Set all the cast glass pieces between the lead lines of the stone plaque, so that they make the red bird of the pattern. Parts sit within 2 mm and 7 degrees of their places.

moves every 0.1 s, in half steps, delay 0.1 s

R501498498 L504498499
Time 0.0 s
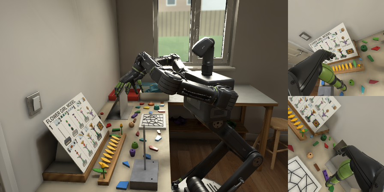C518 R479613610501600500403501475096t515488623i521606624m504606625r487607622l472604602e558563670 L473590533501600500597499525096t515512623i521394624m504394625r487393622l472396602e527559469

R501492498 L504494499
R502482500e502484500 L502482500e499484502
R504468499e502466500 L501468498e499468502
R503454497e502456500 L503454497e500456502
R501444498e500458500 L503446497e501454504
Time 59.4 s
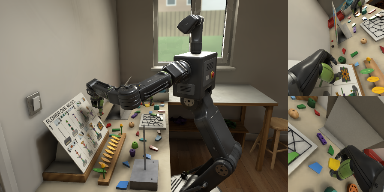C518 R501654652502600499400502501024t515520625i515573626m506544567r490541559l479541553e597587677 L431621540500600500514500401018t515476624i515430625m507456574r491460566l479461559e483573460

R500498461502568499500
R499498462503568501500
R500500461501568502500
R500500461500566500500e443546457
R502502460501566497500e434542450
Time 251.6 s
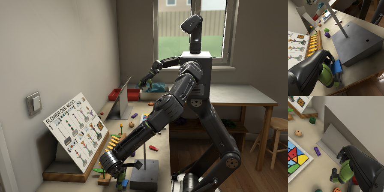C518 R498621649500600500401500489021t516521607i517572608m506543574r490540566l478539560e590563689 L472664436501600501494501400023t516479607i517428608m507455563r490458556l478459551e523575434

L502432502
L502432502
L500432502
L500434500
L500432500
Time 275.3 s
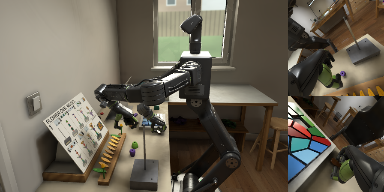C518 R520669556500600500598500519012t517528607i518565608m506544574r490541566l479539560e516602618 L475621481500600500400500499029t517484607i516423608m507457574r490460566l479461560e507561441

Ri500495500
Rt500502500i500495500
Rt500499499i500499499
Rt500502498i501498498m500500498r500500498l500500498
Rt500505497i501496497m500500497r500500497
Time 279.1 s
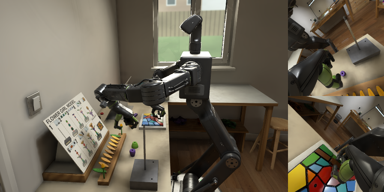C518 R522662600500600500599500514006t518532606i518561608m506545563r490542556l478541551e529592658 L475621481500600500400500499029t517484607i516423608m507457574r490460566l479461560e508561441

Rt500501499i500498499
Rt500499500i500501500r500499500
Rt500497500i500504500r500499500
Rt500495501i500505500
Rt500497500
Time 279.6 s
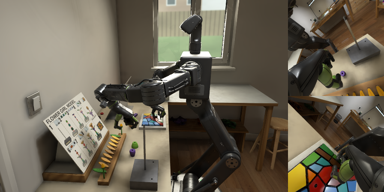C518 R522663601500600500599500514009t518530606i518563607m506545563r490542556l478542551e529593658 L475621481500600500400500499029t517484607i516423608m507457574r490460566l479461560e508561441

Rt500498500
Ri499501501
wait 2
R502490502t500501500
R502476502
R503456510m500499503r500499502l500499501
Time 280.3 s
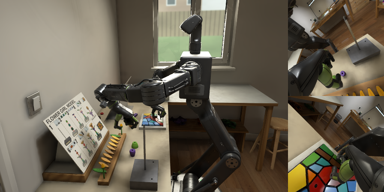C518 R522662601500600500599500514013t518527606i517566608m506545563r490542556l478542551e529593658 L475621481500600500400500499029t517484607i516423608m507457574r490460566l479461560e508561441

R507442521t499500500m500499506r500499504l501497503
R510436545m500500506l501498505
R513434569t499494500i500506499m500500506r500500506l500500504
R516432591t498486505i498517506m500500506l500500503
R521432606t498483513i498519516r500500504
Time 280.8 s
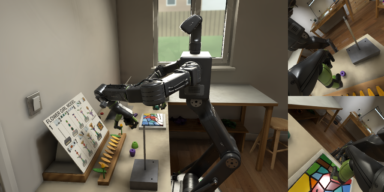C518 R524647610500600500599500514015t517526606i517568608m506544570r490540561l479539556e533584668 L475621481500600500400500499029t517484607i516423608m507457574r490460566l479461560e508561441

R521434610t499483515l500500502e576430566
R519434610t499489510i500507507e576424556
R519434610502500500500r500500501l500500502e583432547
R519436610l501500501
R518450604
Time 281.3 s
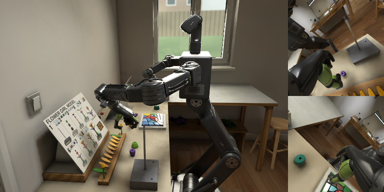C518 R528629639500600500599500513047t515504623i515589624m506544574r490540566l478539559e555566685 L475621481500600500400500499029t517484607i516423608m507457574r490460566l479461560e508561441

R517464597500500500500
R513482577
R507494552
R504498526
hold
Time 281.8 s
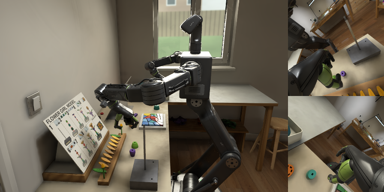C518 R532621662500600499599500513048t515504623i515589624m506544574r490540566l479539560e572561689 L475621481500600500400500499029t517484607i516423608m507457574r490460566l479461560e507561441

hold
hold
hold
hold
hold
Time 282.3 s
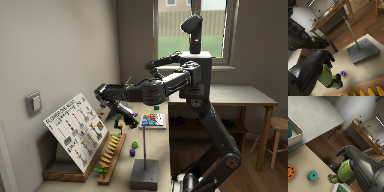C518 R532621663500600500599500513048t515504623i515589624m506544574r490540566l479539560e573561689 L475621481500600500400500499029t517484607i516423608m507457574r490460566l479461560e507561441

hold
hold
hold
hold
hold
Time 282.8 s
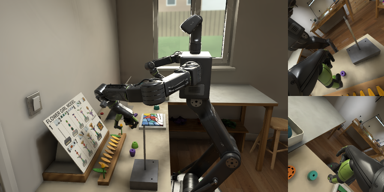C518 R532621663500600500599500513048t515504623i515589624m506544574r490540566l479539560e573561689 L475621481500600500400500499029t517484607i516423608m507457574r490460566l479461560e507561441

done
